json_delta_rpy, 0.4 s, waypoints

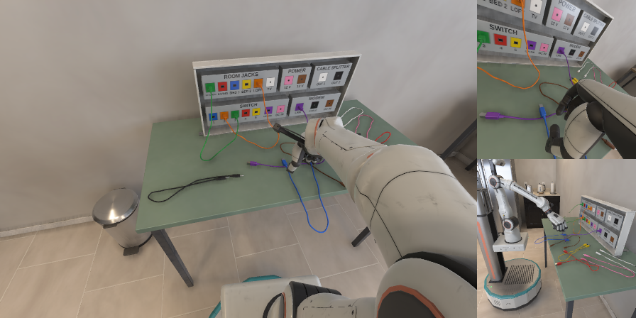R 518 -106 51, 12 17 -98, 80 -60 -1, 12, tips 24 43 154, 25 90 156, 9 62 105, -14 57 94, -30 56 85. Base. Camera 22 148 583, 71 -7 -70, -10 -100 0

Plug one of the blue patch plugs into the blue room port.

{"arm": {"position": {"x": 18.3, "y": 11.5, "z": 0.5}, "rotation": {"roll": 6.0, "pitch": -5.4, "yaw": -23.9}, "thumb": {"thumb_x": 0.1, "thumb_y": -0.2, "thumb_z": 0.0}, "index": {"index_x": -0.2, "index_y": 0.2, "index_z": 0.1}, "middle": {"middle_x": -0.1, "middle_y": 0.0, "middle_z": 0.4}, "ring": {"ring_x": -0.1, "ring_y": 0.4, "ring_z": -0.2}, "little": {"little_x": 0.4, "little_y": 0.1, "little_z": 0.2}}, "base": {"forward": -0.1, "left": -0.2, "turn_left": 0.0}}
